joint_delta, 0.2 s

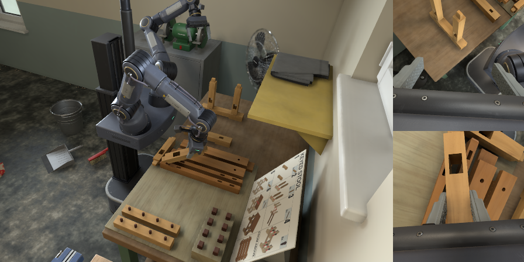R joints 2 29 -8 89 -11 79 148, 423 -283 131, -32 13 -94, -44 86 27, 34. L joints -32 -49 -28 96 -16 101 -49, 193 385 377, 43 -44 -79, -71 -71 0, 110. Torso joints 468. Base. Camera 733 -1076 928, -26 74 -62, 92 38 5

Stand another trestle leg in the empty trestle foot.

R491472533521530469450467 B500500500
